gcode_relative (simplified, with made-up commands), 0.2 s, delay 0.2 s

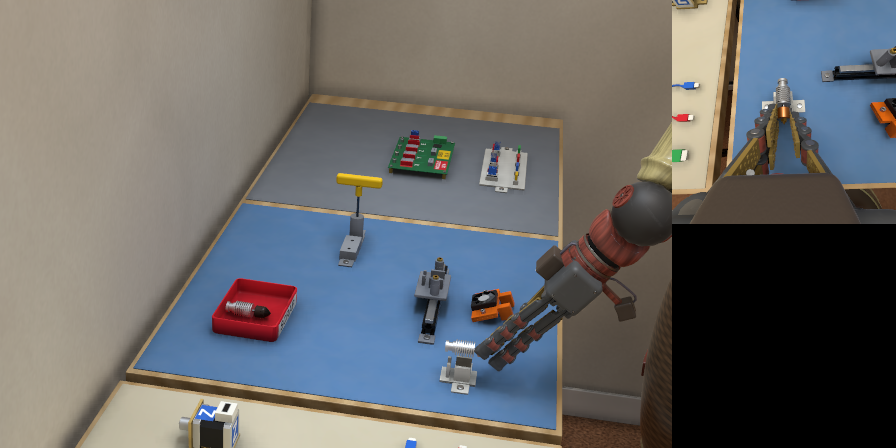R 362 411 58, 57 14 -81, 25 -97 0, 17. Camera 54 1682 844, 36 -83 -43, -91 -42 4

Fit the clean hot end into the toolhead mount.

G91 G1 X22.6 Y-36.8 Z6.3 A0.0 B0.0 C0.0 S0.0
